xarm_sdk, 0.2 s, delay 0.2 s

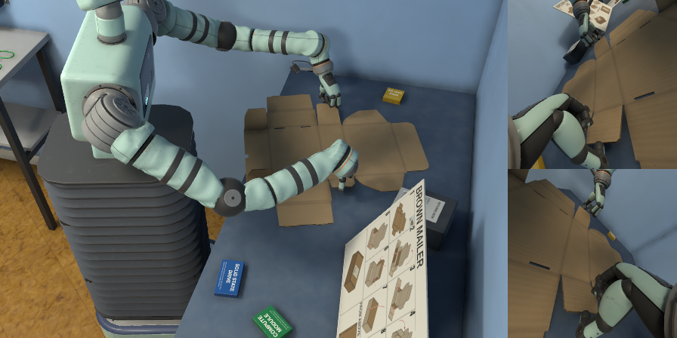R 602 -93 34, 0 0 -100, 48 88 0, 9, tips 10 11 92, 17 28 64, 5 37 62. L 585 226 33, 0 1 -100, -57 82 1, 9, tips 10 -11 91, 16 -28 64, 5 -37 62. Base. Camera 412 -1186 1173, -4 71 -70, 100 1 -4
right.set_servo_cartesian([602.1, -93.3, 34.1, -180.0, 0.2, 151.3])
right.set_gripper_position(97)
right.move_thumb(9.6, 10.5, 91.6)
right.move_index(16.7, 28.0, 64.0)
right.move_middle(5.3, 36.8, 62.4)
left.set_servo_cartesian([584.6, 225.6, 32.8, 179.7, 0.3, -145.1])
left.set_gripper_position(97)
left.move_thumb(9.7, -10.6, 91.3)
left.move_index(16.2, -28.0, 63.8)
left.move_middle(5.3, -36.9, 62.4)
base.move(0.0, 0.0, 0.0)

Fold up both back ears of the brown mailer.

right.set_servo_cartesian([599.7, -61.2, 59.2, -180.1, 0.0, 151.2])
right.set_gripper_position(76)
right.move_thumb(13.2, 13.4, 90.5)
right.move_index(16.7, 27.9, 64.0)
right.move_middle(5.3, 36.7, 61.7)
left.set_servo_cartesian([585.6, 193.4, 58.4, 179.8, 0.0, -144.9])
left.set_gripper_position(77)
left.move_thumb(13.2, -13.5, 90.4)
left.move_index(16.1, -28.0, 63.7)
left.move_middle(5.3, -36.9, 62.7)
base.move(-0.1, 0.0, 0.0)
